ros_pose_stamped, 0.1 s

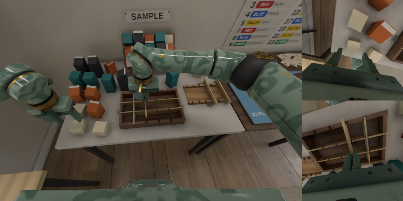R 479 25 95, 0 0 -100, -9 100 0, 4. L 378 316 100, 0 1 -100, 14 -99 -1, 62. Base. Camera 169 0 529, 57 0 -82, -1 -100 0
right_pose: {position: {x: 0.4792, y: 0.0254, z: 0.0952}, orientation: {x: 0.043, y: -0.999, z: 0.002, w: 0.000}}
right_gripper: {position: 0.0040}
left_pose: {position: {x: 0.3781, y: 0.3164, z: 0.1000}, orientation: {x: -0.998, y: -0.068, z: 0.001, w: 0.004}}
left_gripper: {position: 0.0617}
base: {forward: 0.0000, left: 0.0000, turn_left: 0.000}

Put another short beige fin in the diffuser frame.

right_pose: {position: {x: 0.4787, y: 0.0264, z: 0.0846}, orientation: {x: 0.043, y: -0.999, z: 0.000, w: -0.002}}
right_gripper: {position: 0.0001}
left_pose: {position: {x: 0.3781, y: 0.3159, z: 0.1004}, orientation: {x: -0.998, y: -0.068, z: 0.000, w: 0.004}}
